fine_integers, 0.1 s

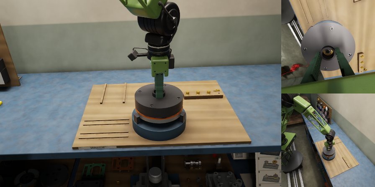R 810 -116 131, -1 0 -100, 84 54 -1, 41. Base. Camera 218 -441 538, 71 48 -51, 54 -84 -4
81009,-11557,13123,-15060,-27522,73,4141,0,0,0

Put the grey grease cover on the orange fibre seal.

81008,-11555,13149,-15069,-27526,68,5156,1,3,-1
